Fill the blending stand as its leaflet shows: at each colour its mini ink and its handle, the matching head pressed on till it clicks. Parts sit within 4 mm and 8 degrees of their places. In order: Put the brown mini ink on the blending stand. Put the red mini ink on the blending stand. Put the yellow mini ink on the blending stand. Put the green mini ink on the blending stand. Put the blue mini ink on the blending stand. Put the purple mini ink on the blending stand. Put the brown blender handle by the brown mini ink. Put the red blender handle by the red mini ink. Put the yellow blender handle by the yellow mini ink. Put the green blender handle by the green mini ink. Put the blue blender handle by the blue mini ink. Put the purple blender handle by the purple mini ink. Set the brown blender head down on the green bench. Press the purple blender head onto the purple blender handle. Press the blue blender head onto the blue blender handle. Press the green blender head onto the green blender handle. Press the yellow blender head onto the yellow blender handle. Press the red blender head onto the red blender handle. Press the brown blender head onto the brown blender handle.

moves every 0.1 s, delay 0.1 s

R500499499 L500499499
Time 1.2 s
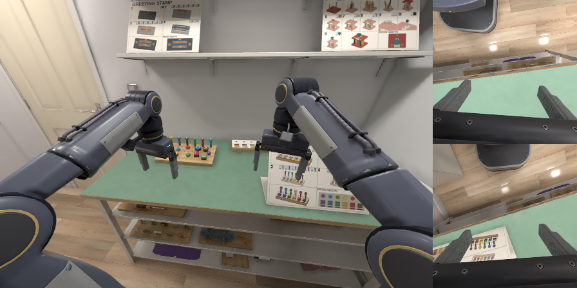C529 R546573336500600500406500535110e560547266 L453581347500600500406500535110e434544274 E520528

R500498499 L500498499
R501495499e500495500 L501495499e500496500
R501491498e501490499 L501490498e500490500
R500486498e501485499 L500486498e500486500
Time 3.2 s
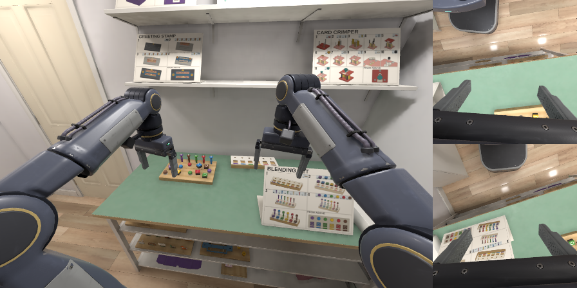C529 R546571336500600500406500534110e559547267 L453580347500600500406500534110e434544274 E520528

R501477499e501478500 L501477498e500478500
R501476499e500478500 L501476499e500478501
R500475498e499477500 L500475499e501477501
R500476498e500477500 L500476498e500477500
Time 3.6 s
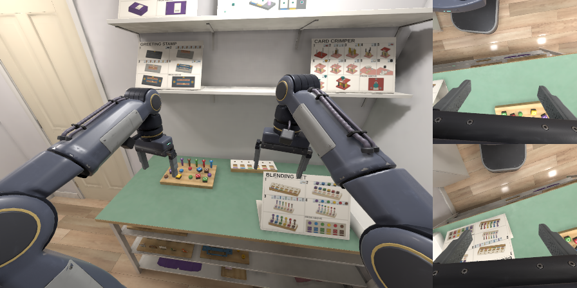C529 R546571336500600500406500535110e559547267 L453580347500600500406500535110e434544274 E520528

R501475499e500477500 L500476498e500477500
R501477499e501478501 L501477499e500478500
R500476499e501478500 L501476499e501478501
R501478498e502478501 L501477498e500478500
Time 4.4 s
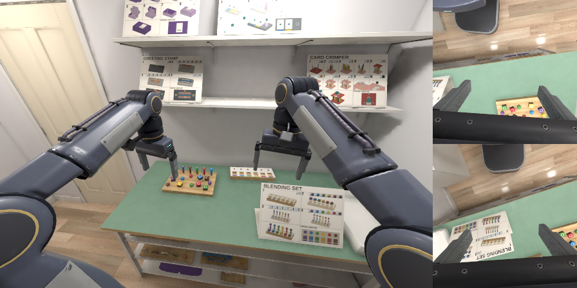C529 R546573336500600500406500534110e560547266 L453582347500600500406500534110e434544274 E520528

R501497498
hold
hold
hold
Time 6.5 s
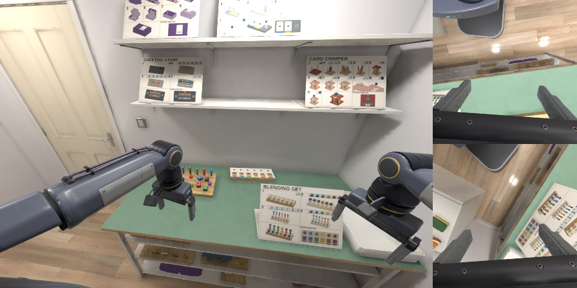C529 R602607304502600500461501592110e582543227 L468613329500600500406500534110e429545262 E520528

R539523476500516500500 L510521486
R540523476500517500500 L510521487
R539522476500516499500 L510521487
R539523476501516499500 L511522487
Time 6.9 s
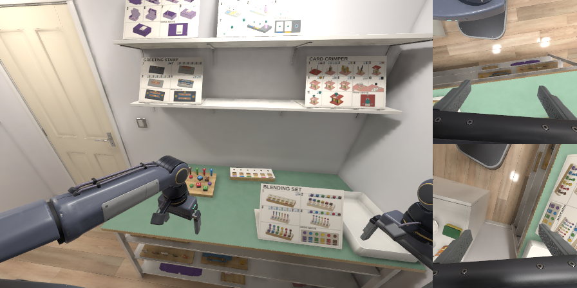C529 R619617294502600500484500599110e583543226 L473622324500600500406500534110e428546262 E520528

R539523477501516499500 L510521487
R536521478500515499500 L509520488
R531518481500513499500 L508517489
R523513485500510499500 L506513492
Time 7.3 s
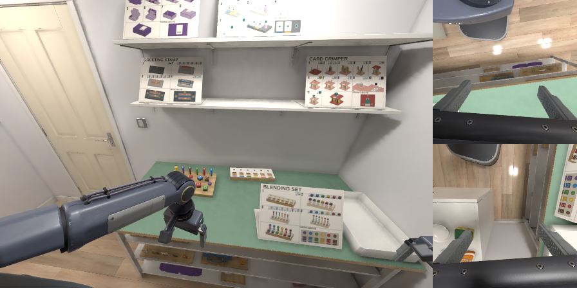C529 R635626285503600500507500600110e584544230 L477632319500600500406500534110e429545264 E520528

R514508490500507499500 L504508495
R507503495
L500500498
hold
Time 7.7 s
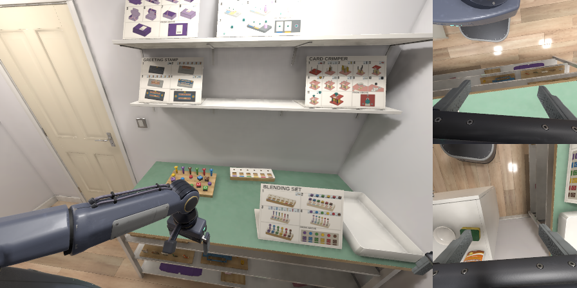C529 R641630281504600499515500599110e585544232 L478635317500600500406500535110e429545265 E520528

R499499499
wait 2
R499499499 L498499499
R498498498
hold
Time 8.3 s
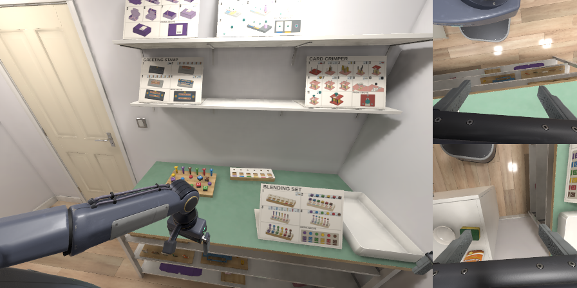C529 R641630281504600499515500599110e585544231 L478634317500600500406500535110e429545264 E520528

R499499499
hold
hold
B500500502
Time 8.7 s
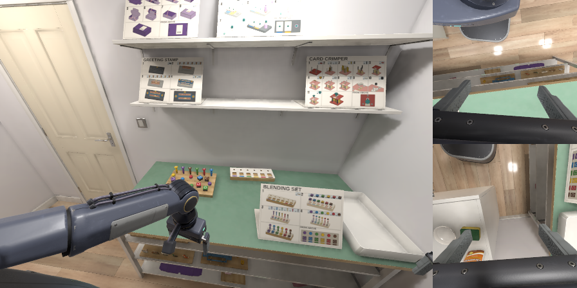C529 R640629281504600499515500599110e585544231 L478634317500600500406500534110e429545264 E520528

B502499506
B503498513
B505497520
B507496527
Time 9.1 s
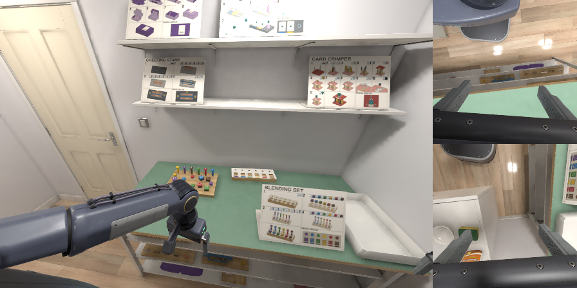C529 R640629281504600499515500599110e585544232 L478634317500600500406500535110e429545264 E520528

B509494534
B510493540
B512493546
B514493552
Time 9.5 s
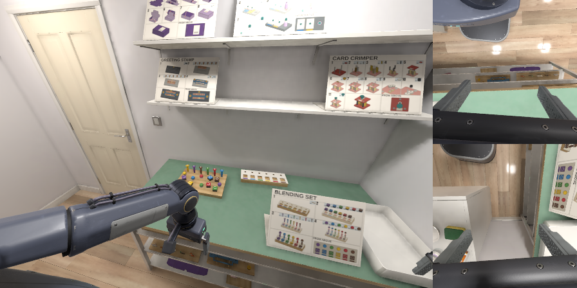C529 R640629281504600499515500599110e585544233 L478634317500600500406500535110e429545264 E520528

B515492559
B516491564
B518490568
B519489572
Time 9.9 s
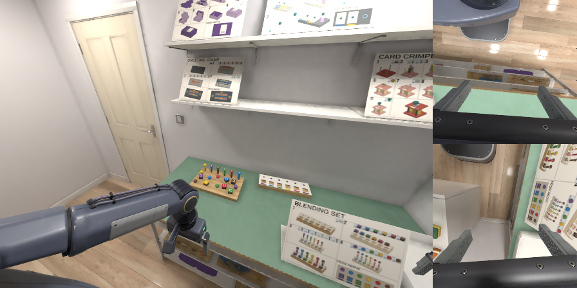C529 R640629281504600499515500599110e586544234 L478634317500600500406500535110e429545263 E520528

B520489576
B520489578
B521488580
B522488584
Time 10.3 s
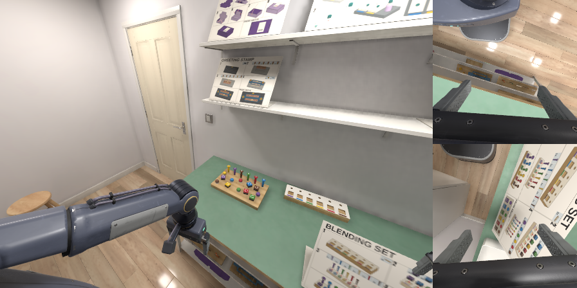C529 R640629281504600499515500599110e586544234 L478634317500600500406500535110e429545263 E520528

B523488586
B522488585
B523487587
B523488588
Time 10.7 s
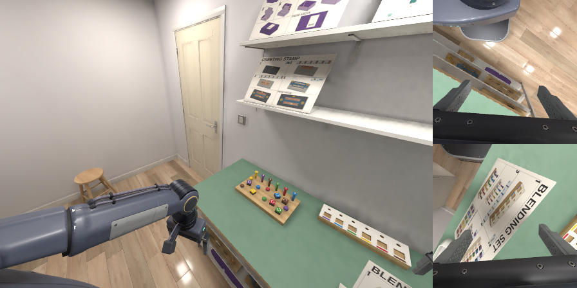C529 R640629281504600499515500599110e586544235 L478634317500600500406500535110e429545263 E520528

B522488585
B522488584
B522488583
B520489577
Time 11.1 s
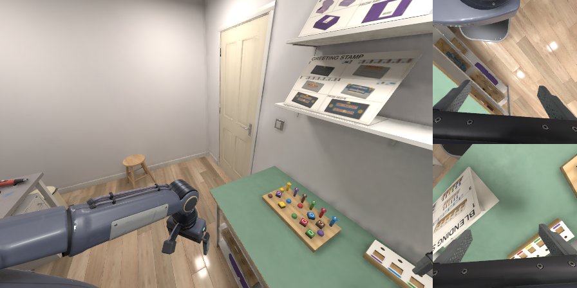C529 R640629281504600499515500599110e586544234 L478634317500600500406500535110e429545263 E520528

B520489577
B519490571
B518490568
B516491563
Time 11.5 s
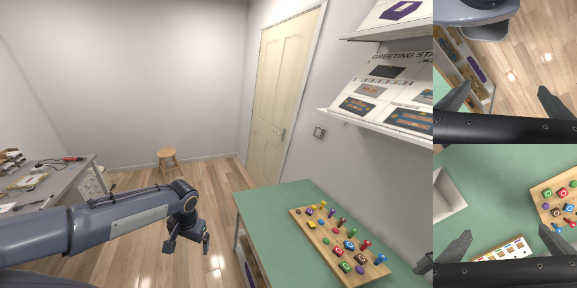C529 R640629281504600499515500599110e585544234 L478634317500600500406500535110e429545263 E520528

B515491559
B514492553
B512493546
B510494541
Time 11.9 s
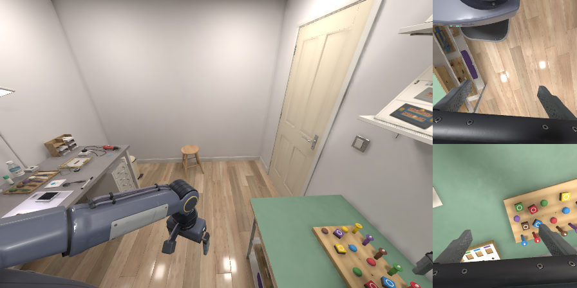C529 R640629281504600499515500599110e585544233 L478634317500600500406500535110e429545263 E520528

B508495533
B507496527
B505497520
B503498513
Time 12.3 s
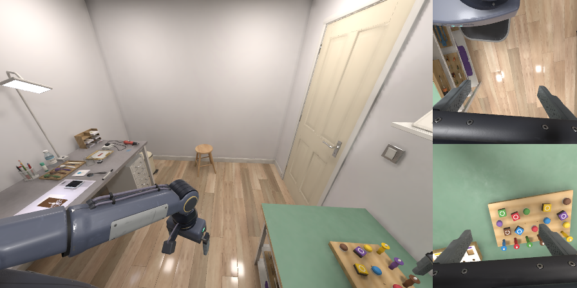C529 R640629281504600499515500599110e585544232 L478634317500600500406500535110e429545264 E520528

B502499506
hold
hold
hold
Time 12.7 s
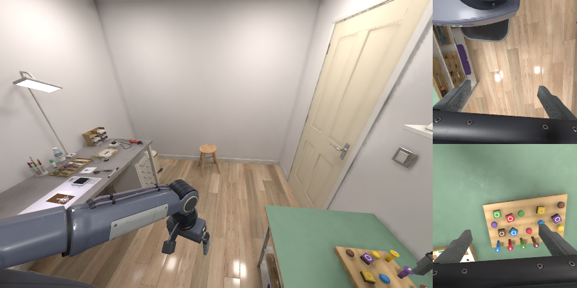C529 R640629281504600499515500599110e585544231 L478634317500600500406500535110e429545264 E520528

hold
E489502
E468506
E437513
E406519
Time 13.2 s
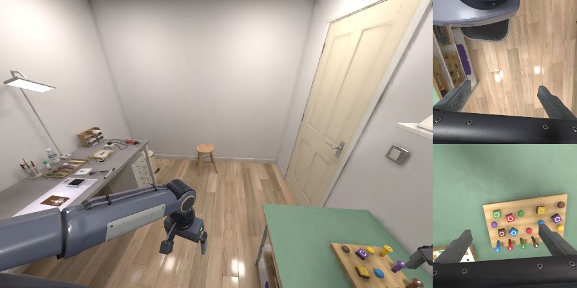C529 R636629291504600500508500600110e584544237 L472634315500600500404500528110e426545259 E516529

E378525
E356529
E342531
E337532
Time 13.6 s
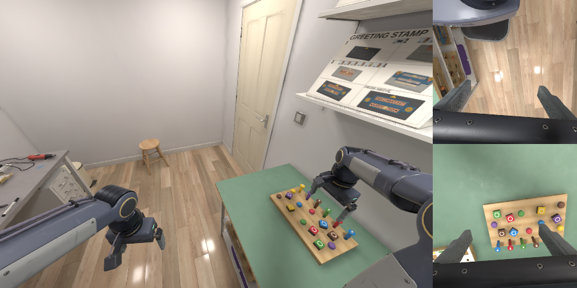C535 R587627350504600502458500591110e568541277 L432632290500600500403500477110e420542219 E487535

E342531
E355529
E377525
E407519
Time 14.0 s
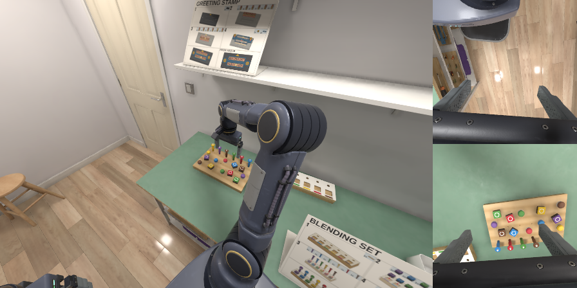C543 R493624378502600504411500545110e523538309 L408629235500600500438500422110e443540172 E448543

E441512
hold
hold
hold
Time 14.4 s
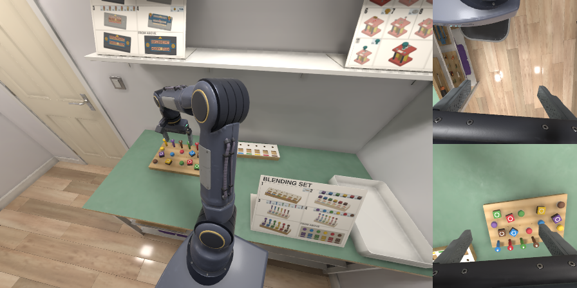C546 R454623371501600504402500520110e501537313 L410628211500600500460500408110e460538159 E433546

hold
hold
hold
R503499506501504500460
R505499514501508500460
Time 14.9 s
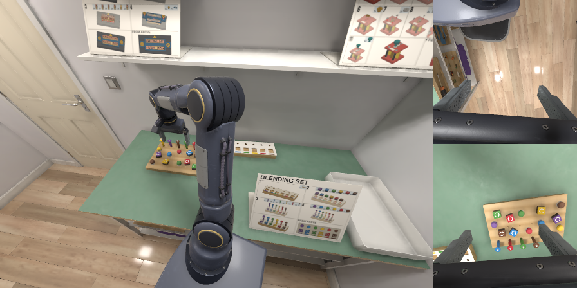C546 R453623372501600504402500521110e500537313 L410628211500600500461500408110e460538159 E433546

R508501524502512499460
R510503530503516499500
R511506533503518499460
R510509533503518499460
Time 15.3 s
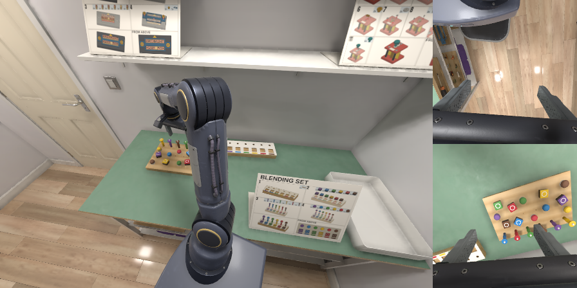C546 R457624384503600507409500542079e492539316 L410628211500600500461500408110e460538159 E433546

R510513531503518499467
R510517529503519499500
R510521527503519498500
R509524524503518498500
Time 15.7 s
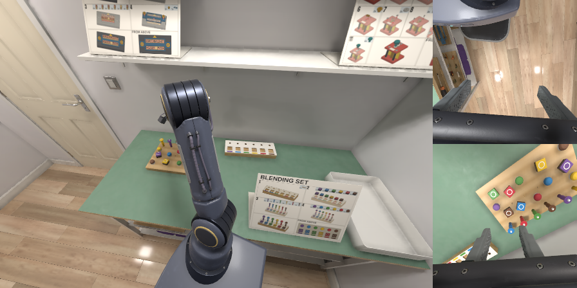C546 R461631397508599509424500565046e481544323 L410628211500600500461500408110e460538159 E433546

R507527520503518498500
R507529517502518498500
R506530514502518498500
R506532512502518498500
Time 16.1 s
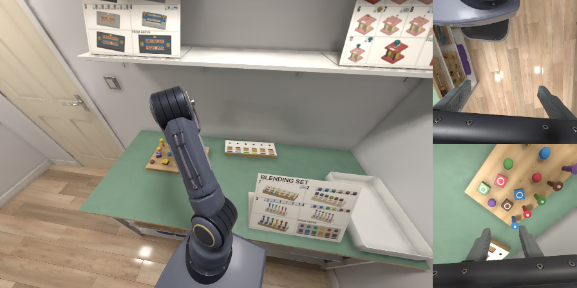C546 R463644405514599508445501583046e471552331 L410628211500600500461500408110e460538159 E433546

R505533510502518497500
R505533507502518497500
R504533505502518497500
R503534504502518498500
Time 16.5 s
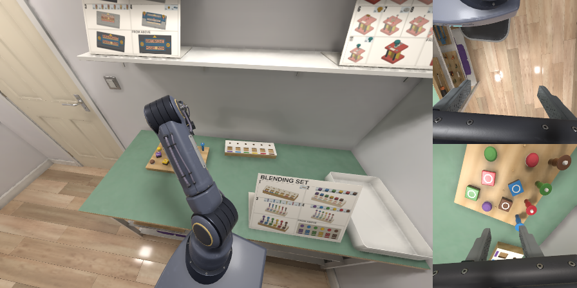C546 R465659409520598506469501595046e463563337 L410628211500600500461500408110e460538159 E433546

R502535503501518498500
R503534502501518497500
R502533501501517497500
R502533499500517497500
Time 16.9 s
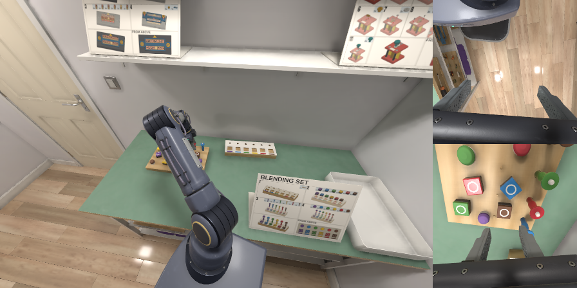C546 R466674410526597501496500600046e456575343 L410628211500600500461500408110e460538159 E433546

R502527499500513498500
R502520499500509499500
R500510499
hold
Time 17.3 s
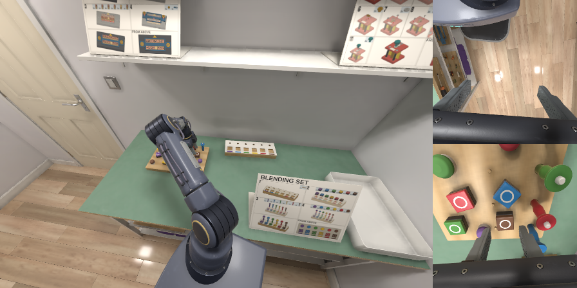C546 R466683410528596497510501599046e454584346 L410628211500600500461500408110e460538159 E433546

R500499499501500500500
hold
hold
R503504499500501500500
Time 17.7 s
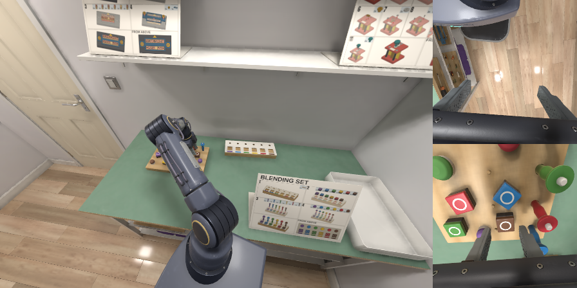C546 R466683410528596497510500599046e454584346 L410628211500600500461500408110e460538159 E433546

R504510500
R505515500
R505516499
R504513498
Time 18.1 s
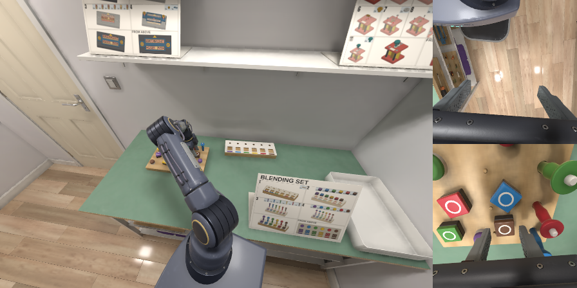C546 R468689410528596497511500599046e454587348 L410628211500600500461500408110e460538159 E433546

R503509498
R502504499
hold
hold
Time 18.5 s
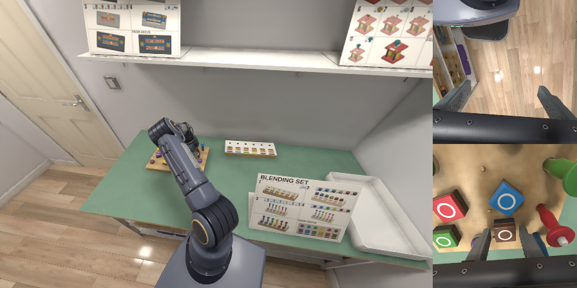C546 R469692410528596497511500599046e454589349 L410628211500600500461500408110e460538159 E433546

R500498499500500501476
hold
R501499499
hold
hold
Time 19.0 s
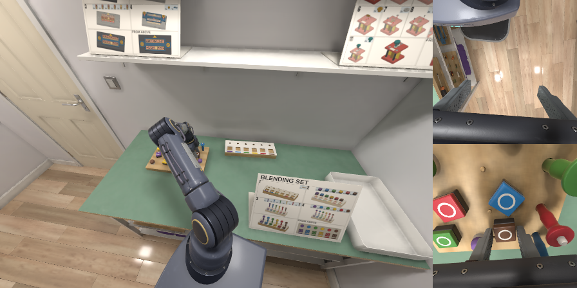C546 R469692410527596497511500599033e454588349 L410628211500600500461500408110e460538159 E433546

hold
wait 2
R501489499
R501476499
R503461499500499500500
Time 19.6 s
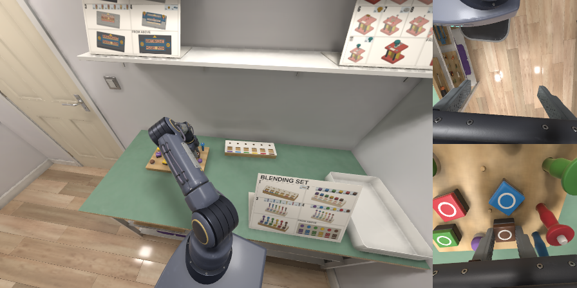C546 R469689410527596497511500599033e455585348 L410628211500600500461500408110e460538158 E433546

R509454500500497500500
R526458501500491500500
R543470502500484499500
R552482503500481499500
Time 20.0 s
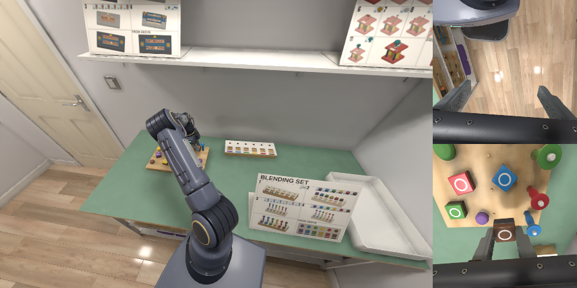C546 R476672410527596500501500600033e462572344 L410628211500600500461500408110e461538159 E433546

R555489504500481500500
R556494504500482500500
R556497503500482500500
R557499503500481500500
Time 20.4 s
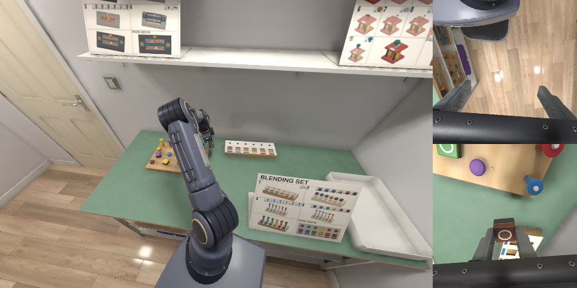C546 R499668412526596507474500597033e475565346 L410628211500600500461500408110e460538159 E433546

R555499503500481500500
R555499503501482500500
R555498503501482500500
R555498503500481500500
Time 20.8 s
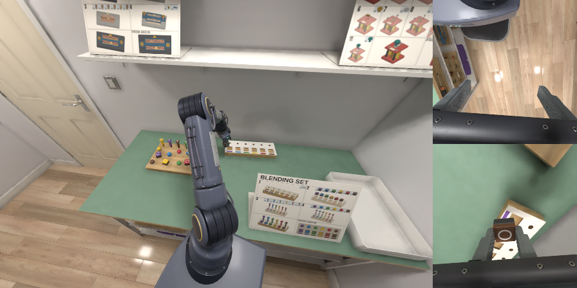C546 R523669414523596514449500586033e491563348 L410628211500600500461500408110e460538159 E433546

R555499503500481500500
R555499503501481500500
R556500502501481500500
R556501503500481500500
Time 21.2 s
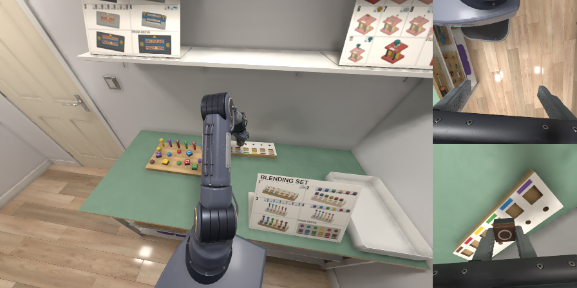C546 R546669416518596520427500568033e509564350 L410628211500600500461500408110e460538159 E433546

R554503503500482500500
R554504502500481499500
R554505502501481499500
R553508502501481500500
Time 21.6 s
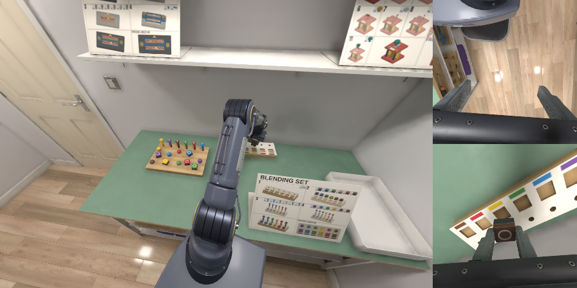C546 R569670417513596524411500546033e526571350 L410627211500600500461500408110e460538159 E433546

R554512502500481500500
R549518502500482500500
R543523501501483500500
R529524500501486500500
